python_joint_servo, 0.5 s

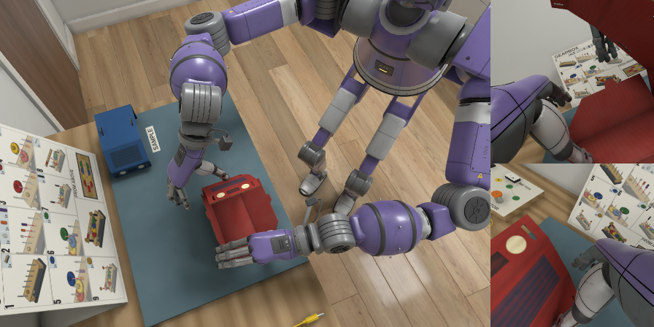R joints 113 37 -63 85 -115 91 -109, 625 -149 952, -16 32 -93, 89 -36 -28, 92, tips 15 -4 124, 21 100 126, 4 105 125, -12 99 121. L joints 85 28 -61 84 52 -19 17, 665 -28 853, 36 -53 -77, -68 42 -61, 90, tips 17 0 125, 21 -106 124, 4 -106 125, -13 -107 122. Torso joints 332. Base. Camera 825 125 1671, -37 -30 -88, -60 80 -2
right.servo_j([1.975, 0.641, -1.100, 1.489, -2.008, 1.594, -1.911])
right.gripper.move(0.092)
right.move_thumb(0.015, -0.004, 0.124)
right.move_index(0.021, 0.100, 0.126)
right.move_middle(0.004, 0.105, 0.125)
right.move_ring(-0.012, 0.099, 0.121)
left.servo_j([1.481, 0.497, -1.061, 1.468, 0.904, -0.325, 0.298])
left.gripper.move(0.090)
left.move_thumb(0.017, 0.000, 0.125)
left.move_index(0.021, -0.106, 0.124)
left.move_middle(0.004, -0.106, 0.125)
left.move_ring(-0.013, -0.107, 0.122)
torso.move(0.332)
base.move(0.000, 0.000, 0.000)

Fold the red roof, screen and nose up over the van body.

right.servo_j([1.969, 0.565, -1.188, 1.406, -2.045, 1.672, -1.902])
right.gripper.move(0.091)
right.move_thumb(0.015, -0.003, 0.124)
right.move_index(0.021, 0.100, 0.125)
right.move_ring(-0.012, 0.098, 0.122)
left.servo_j([1.465, 0.485, -1.069, 1.442, 0.901, -0.290, 0.286])
left.gripper.move(0.096)
left.move_thumb(0.018, 0.007, 0.123)
